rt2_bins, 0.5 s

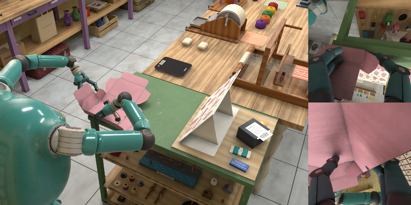R 423 0 881, -23 66 -71, -97 -12 20, 59, tips 0 -60 147, 12 21 147, -12 12 145. L 553 162 884, -13 -78 -62, 99 -5 -15, 81, tips 0 50 146, 12 -48 147, -12 -49 147. Base. Camera -493 -967 2057, 65 42 -63, 56 -83 2

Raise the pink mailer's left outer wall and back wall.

0 128 128 128 128 128 128 142 128 128 128 128 128 128 128 128 128 129 101 123 119 127 83 91 128 128 128 128 128 128 128 128 128 128 128 128
